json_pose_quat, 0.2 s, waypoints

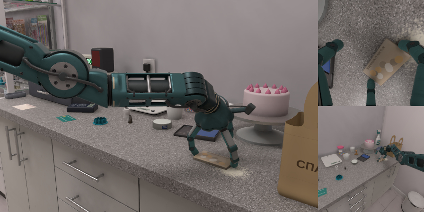R 760 107 28, 28 24 -93, -71 -60 -37, 117, tips 0 -68 153, 58 33 152, -58 33 152. Camera 467 -578 332, 17 95 -24, 98 -18 0
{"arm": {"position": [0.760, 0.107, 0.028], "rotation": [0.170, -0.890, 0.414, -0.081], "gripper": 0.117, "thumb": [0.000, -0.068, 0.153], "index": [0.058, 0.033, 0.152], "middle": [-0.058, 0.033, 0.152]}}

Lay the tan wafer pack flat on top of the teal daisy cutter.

{"arm": {"rotation": [0.172, -0.890, 0.414, -0.081], "gripper": 0.102, "thumb": [0.000, -0.067, 0.153], "index": [0.051, 0.029, 0.153], "middle": [-0.051, 0.029, 0.153]}}
